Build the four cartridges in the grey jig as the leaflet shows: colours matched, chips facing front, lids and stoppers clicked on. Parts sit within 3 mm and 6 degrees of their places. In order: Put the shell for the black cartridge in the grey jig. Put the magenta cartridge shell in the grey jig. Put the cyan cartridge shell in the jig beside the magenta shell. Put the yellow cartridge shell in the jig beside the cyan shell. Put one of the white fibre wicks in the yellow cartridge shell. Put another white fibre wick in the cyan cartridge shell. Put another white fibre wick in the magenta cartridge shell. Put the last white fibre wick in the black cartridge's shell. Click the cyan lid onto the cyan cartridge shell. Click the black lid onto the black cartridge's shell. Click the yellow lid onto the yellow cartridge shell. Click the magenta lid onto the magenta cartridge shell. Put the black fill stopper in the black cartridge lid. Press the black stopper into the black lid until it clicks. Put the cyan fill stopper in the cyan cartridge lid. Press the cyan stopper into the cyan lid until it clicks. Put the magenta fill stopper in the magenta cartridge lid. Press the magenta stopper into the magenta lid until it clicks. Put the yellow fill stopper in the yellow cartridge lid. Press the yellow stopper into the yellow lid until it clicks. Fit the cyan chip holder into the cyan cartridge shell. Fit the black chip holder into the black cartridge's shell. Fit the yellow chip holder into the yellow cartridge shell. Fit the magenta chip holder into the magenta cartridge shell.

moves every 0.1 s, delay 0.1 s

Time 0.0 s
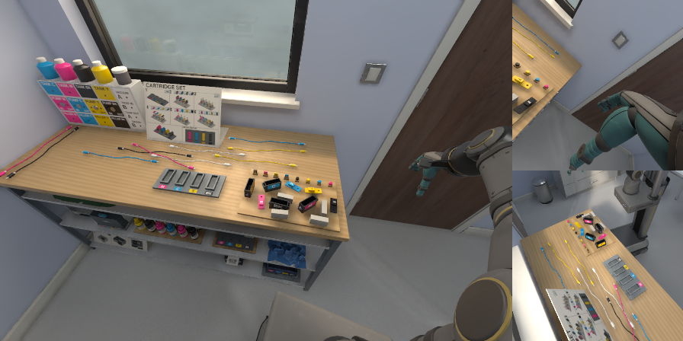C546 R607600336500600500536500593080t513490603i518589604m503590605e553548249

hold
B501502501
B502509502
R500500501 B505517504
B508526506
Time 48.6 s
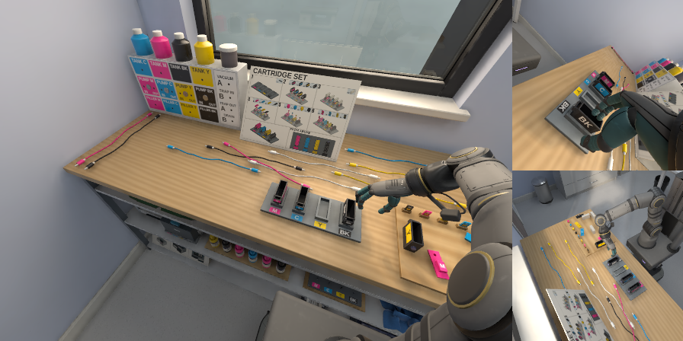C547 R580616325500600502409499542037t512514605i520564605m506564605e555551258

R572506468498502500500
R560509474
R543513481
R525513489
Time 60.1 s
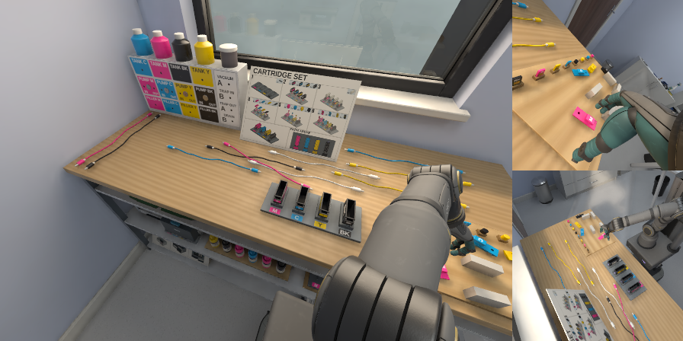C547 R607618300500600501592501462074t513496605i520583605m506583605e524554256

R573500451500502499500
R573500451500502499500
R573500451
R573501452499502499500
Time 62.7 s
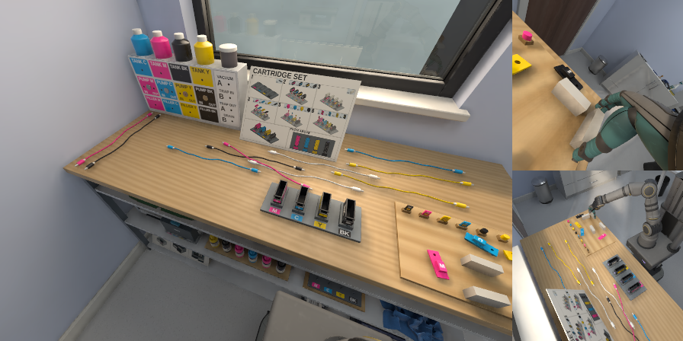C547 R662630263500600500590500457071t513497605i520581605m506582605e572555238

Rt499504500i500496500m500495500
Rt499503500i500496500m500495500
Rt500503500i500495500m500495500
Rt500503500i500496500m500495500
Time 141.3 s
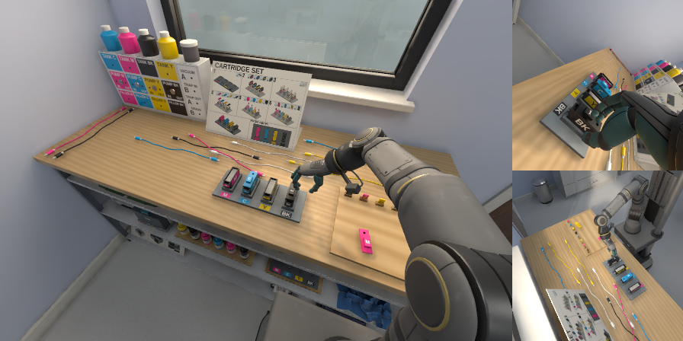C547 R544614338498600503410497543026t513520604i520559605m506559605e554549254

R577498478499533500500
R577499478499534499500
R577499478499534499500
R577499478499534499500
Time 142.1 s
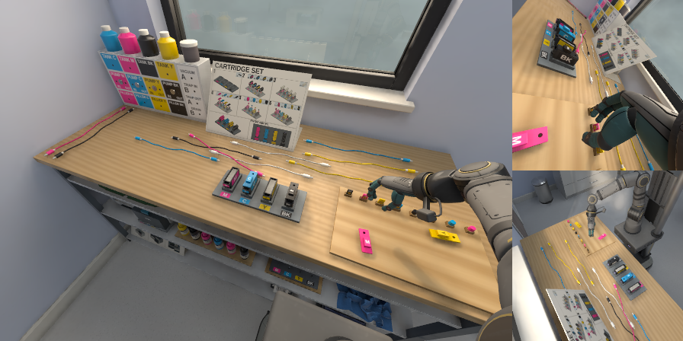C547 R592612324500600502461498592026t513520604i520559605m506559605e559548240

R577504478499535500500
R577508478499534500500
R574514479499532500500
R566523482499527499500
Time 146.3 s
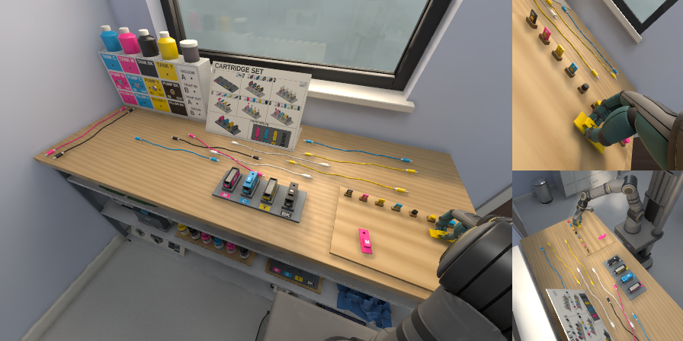C547 R636630311500600500525500597011t513527604i520551605m506550606e566552259

R479455507500493500500
R460455512500486500500
R443462517499479500500
R430473520499474500500
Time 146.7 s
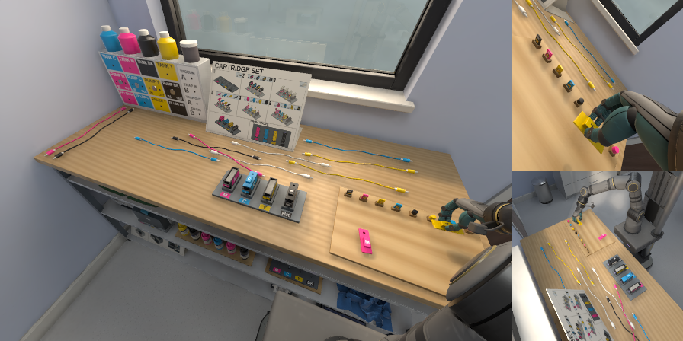C547 R630618313500600501518499598011t513527604i520550605m506549606e562549252

R423483522499471500500
R420491523500469501500
R419496524500469501500
R419498524500469501500
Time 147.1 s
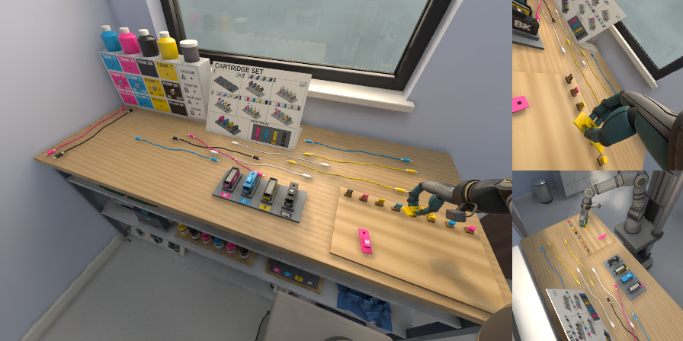C547 R608611320501600500489500599011t513527604i520550605m506549606e559548241

R419499524500469501500
R419500523500469501500
R418500524500469501500
R418500524500469501500
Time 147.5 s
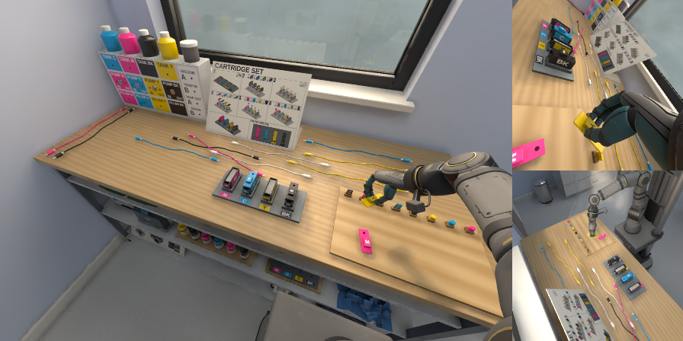C547 R582610328500600500456500590011t513527604i520550605m506549606e558547239

R418500524500470501500
R419500523500470501500
R419501523500470501500
R419502523500470500500
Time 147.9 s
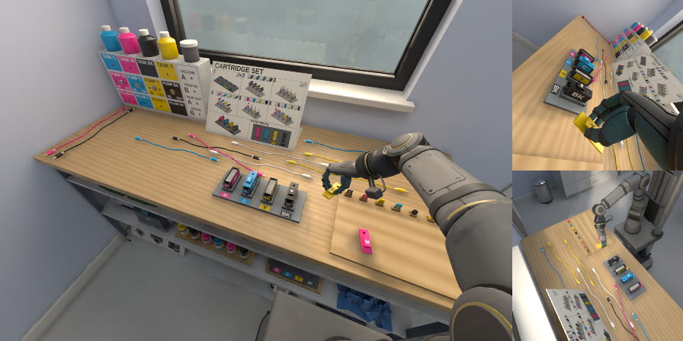C547 R556610335500600500429501571011t513527604i520550605m506549606e556548246

R420503523500471501500
R424506522500475501500
R431509520501481501500
R449514515501489501500i499494499m499489495e482510524
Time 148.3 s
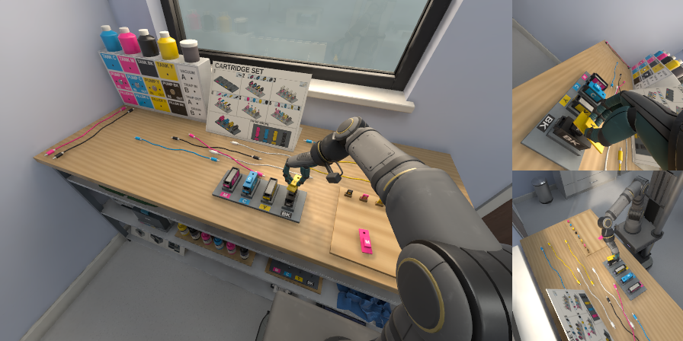C547 R531611343501600499411501545011t513527604i520550605m506549606e551550257

R468516509
R485513504
hold
R499503501
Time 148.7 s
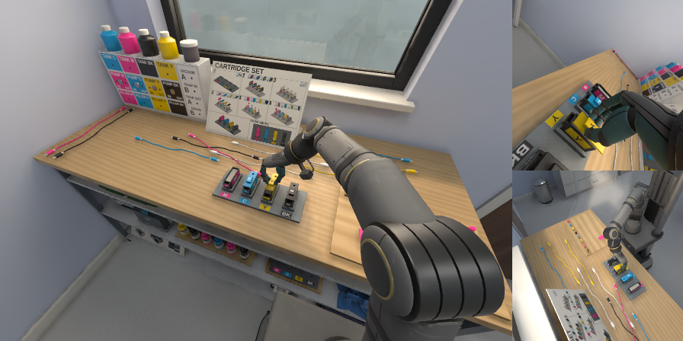C547 R517616347500600500407500536011t513527604i520551606m506549606e546553264

hold
hold
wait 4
R502499499
hold
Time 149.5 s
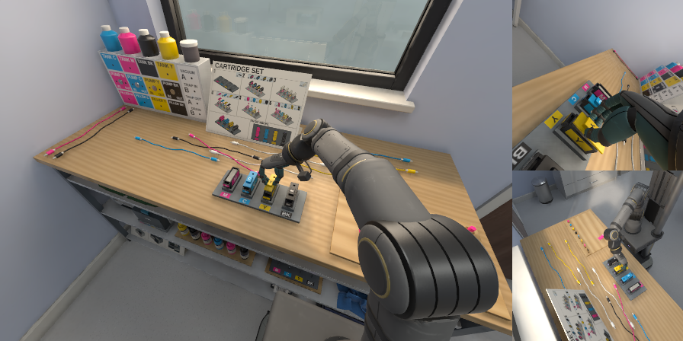C547 R517616347500600500407500536011t513527604i520551606m506549606e546553264

hold
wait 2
Rt502516495m499491496
Rt501516495
hold
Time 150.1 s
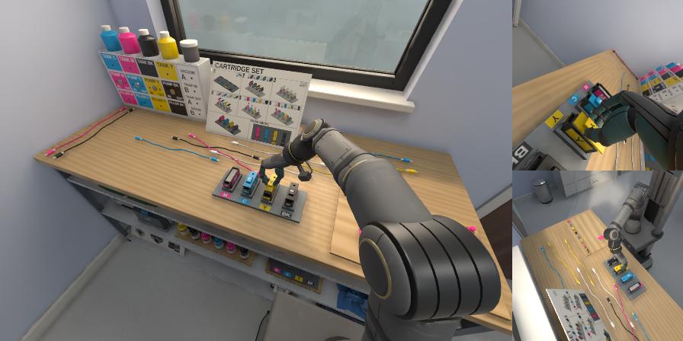C547 R517616347500600500407500536011t513527604i520551606m506549606e546553264

Rt500516495
Rt499516495
hold
hold
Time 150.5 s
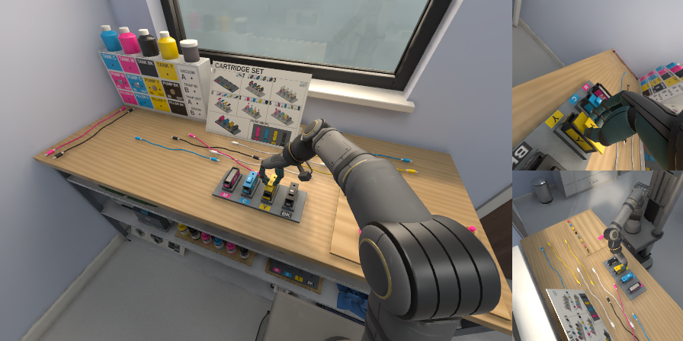C547 R517616347500600500407500536011t513527605i520551606m505550606e546553264

hold
hold
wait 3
R500500500500498501500
R499501500501496503500
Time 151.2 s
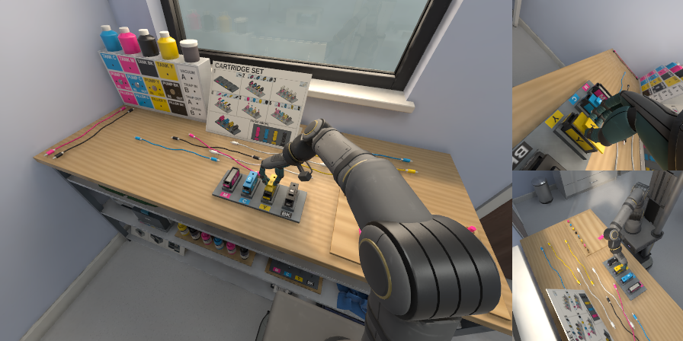C547 R517616347500600500407500536011t513526605i520550606m505550606e546553264

R499503500502496504500
R500505500
R500507499
R501507499
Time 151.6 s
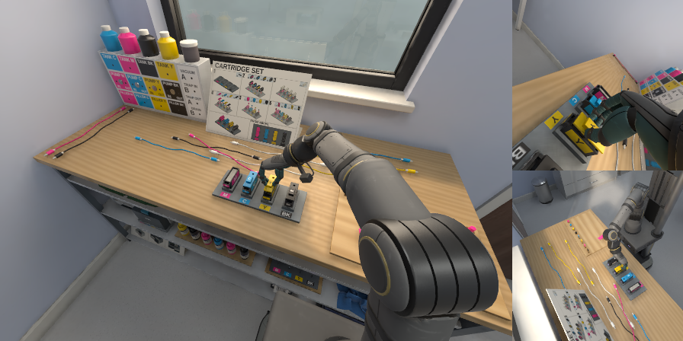C547 R516617347497600501406496533011t513526605i520550606m505550606e546553264

R501507500
R501507500
R501508500
R501509500
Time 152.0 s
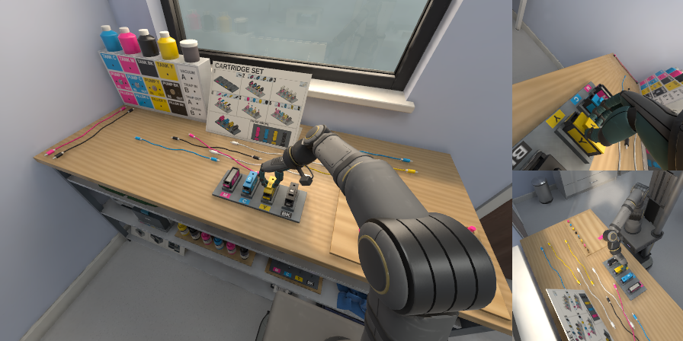C547 R516619347496600502405496532011t513526605i520550606m505550606e546553265

R501509500
hold
R501500501t502516495
hold
hold
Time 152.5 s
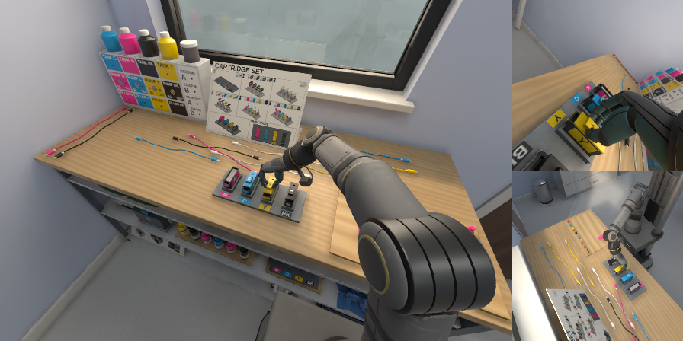C547 R516620347496600502406496532011t513526605i520550606m505549606e546553265

hold
Rm500492497
Rt501516495
Rt500511497i499496499m499494498
Rt500503499i500499499m499498499
R500500500t500499500i500501500m499500500
Rt500499500i500501500m500501500
Rt500498500i500502500m500502500
R501500500t500498500i500503500m500503500
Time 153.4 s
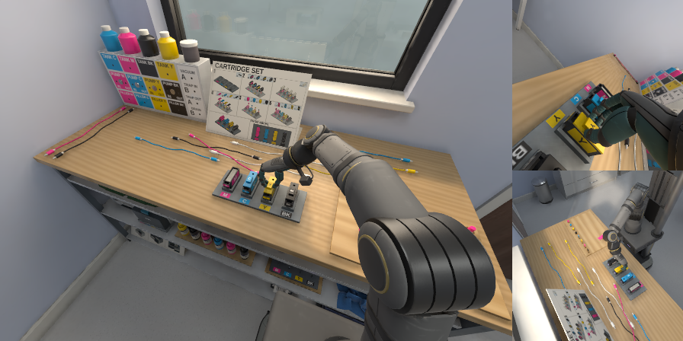C547 R516619347496600502405496532014t513524605i521552606m505551606e546553265

R501498499t500494500i500507500m500508500
R503490499t500494500i500507500
R508483495500499500500t500497500m500506500
R525481485m500502499
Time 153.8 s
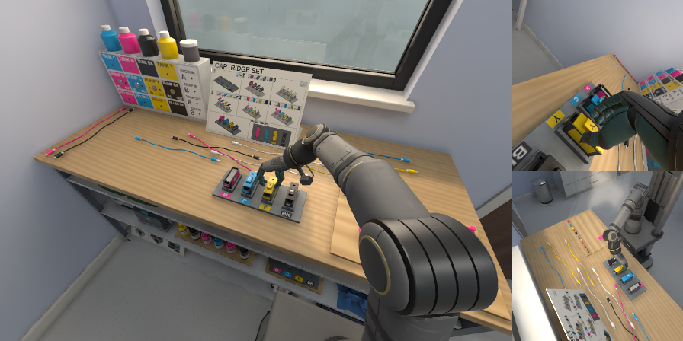C547 R516618346496600502405496532026t513519605i521558606m505558606e547553265

R542483474500498499500
R558488464499498499500i499500500
R566492458499497499500
R571496455499496499500
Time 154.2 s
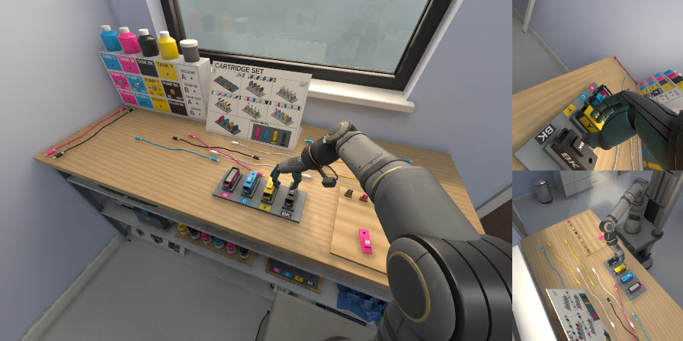C547 R529613338497600502405497531027t513519605i520560605m505559605e550550258

R572498453499496499500
R573500453499496499500
R573503453498496498500
R573507453498496498500
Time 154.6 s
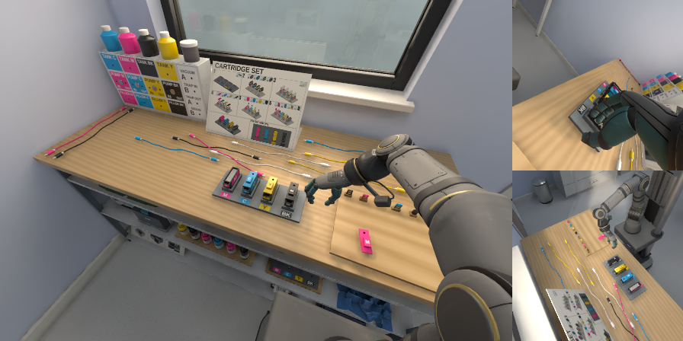C547 R552613324498600502404498527027t513519605i520559605m505559605e555548248

R571512454
R564521458499497499500
R554529465499497499500
R537532476
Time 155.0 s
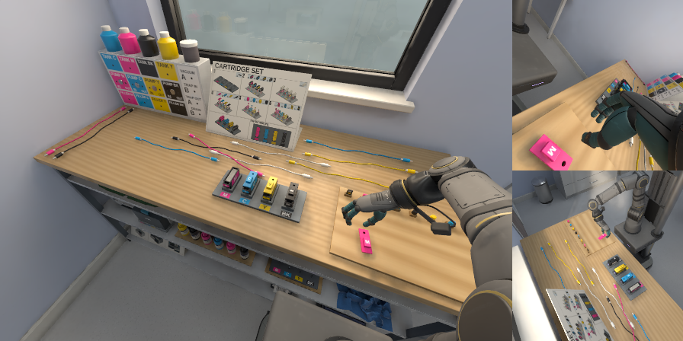C547 R573617310499600501403499524027t513519605i520559605m505559605e558548245

R522530486
R510520494
hold
hold
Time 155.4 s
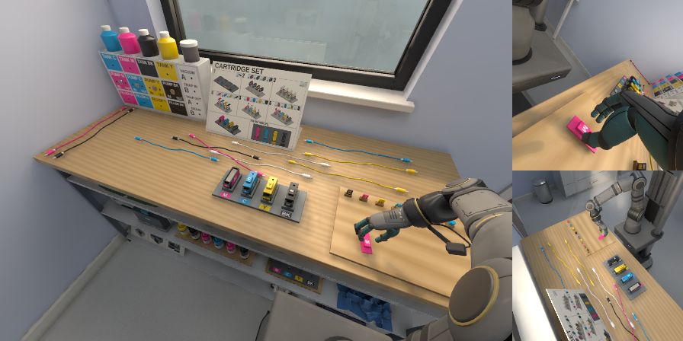C547 R581626305500600500402500522027t513519605i520559605m505559605e559548249

R501501500
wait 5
R500500501
hold
hold
R500500500
hold
hold
R500501500
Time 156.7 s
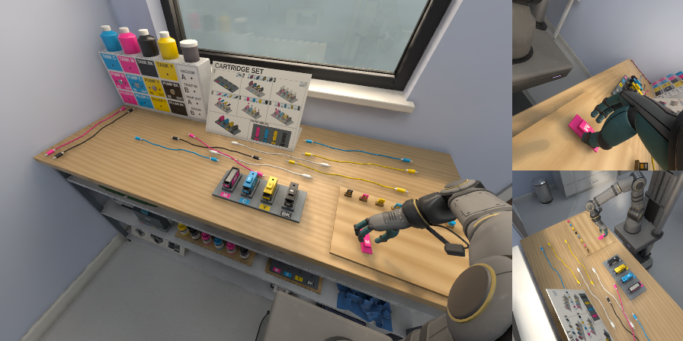C547 R581626305500600500402500522027t513519605i520559605m505559605e559548249

R500505500
R500509500
R501511500
R501510500
R501507500
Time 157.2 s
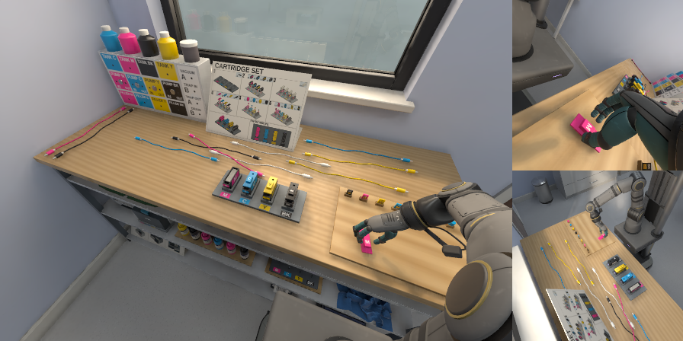C547 R580628305500600500402500522027t513519605i520559605m505559605e559549250

hold
hold
hold
hold
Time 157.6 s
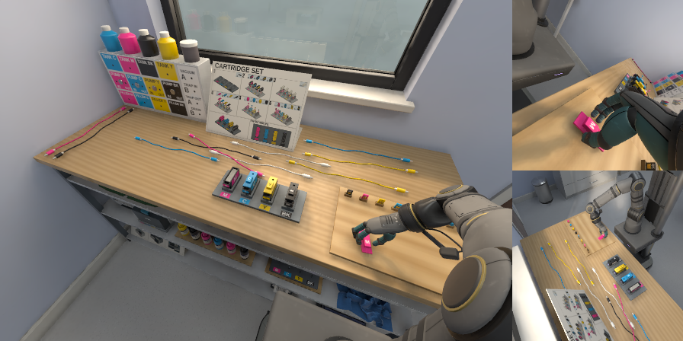C547 R581630305500600500402500522027t513519605i520559605m505559605e559549251

Rt500506500i500495500m500495500
hold
Rt500506500i500494500
Rt500506500i500494500m500495500
Rt500505500i500494500m500495500
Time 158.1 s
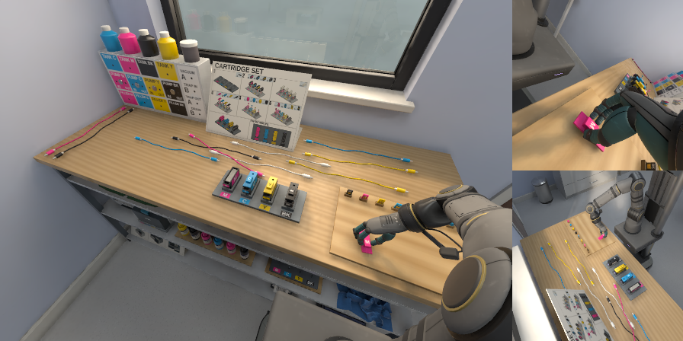C547 R581630305500600500402500522016t513525605i520554606m505554605e559549251

Rt500506500i500494500m500495500
Rt500504498i500498499m500499499
Rt501511496i499496498m500497498
Rt501517494i499493497m500494497
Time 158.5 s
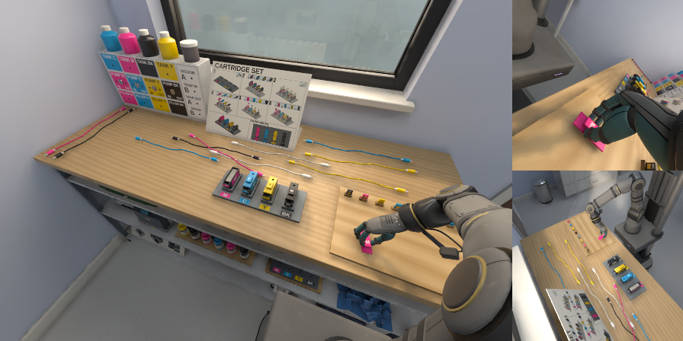C547 R581630305500600500402500522013t513526605i520551606m505552605e559549251

Rt501518494i499491497m500493497
R500495501
R500486501m499492497
R495473503t502516494i498491497
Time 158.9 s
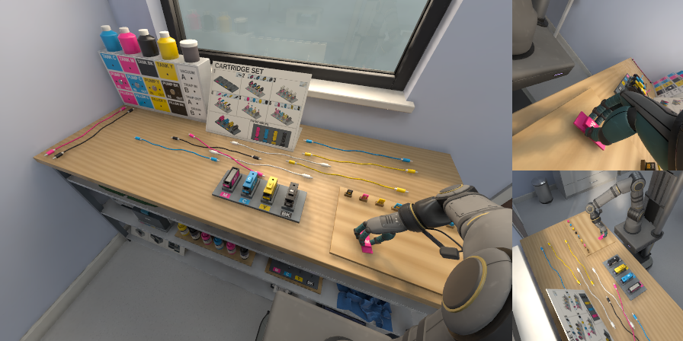C547 R581630305500600500402500522011t513528604i521551605m506552605e559549251

R486460508
R471455517500501500500
R455458526500502500500
R442467533500503500500
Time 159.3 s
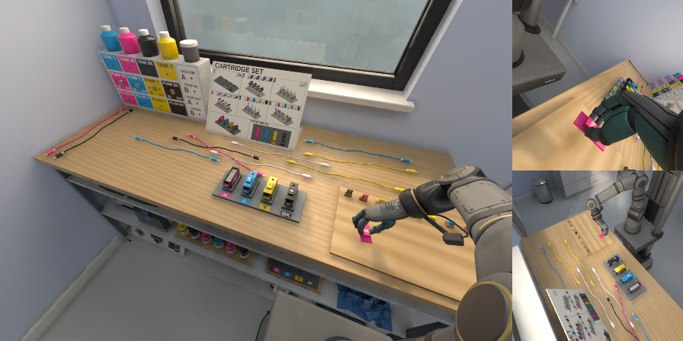C547 R575618309500600500403500523011t513528604i520551605m505552605e558548246

R433477537500503501500
R429486539500503501500
R427493540500503501500
R426497540500504501500
